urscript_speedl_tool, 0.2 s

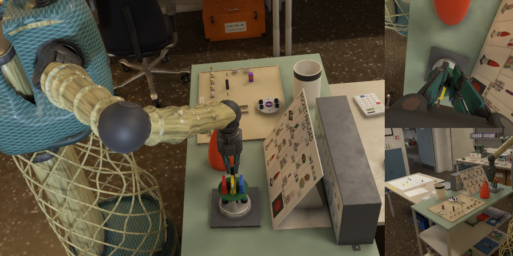R -21 1180 1100, -1 100 -1, 100 1 -6, 12. Base. Camera 1349, -9 67 74, 99 13 0

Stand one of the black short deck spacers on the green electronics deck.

speedl(in_tool([-0.001, 0.000, 0.042, 0.00, 0.00, 0.00]), a=5)
rq_move(254)
set_base([0.000, 0.000, 0.00])
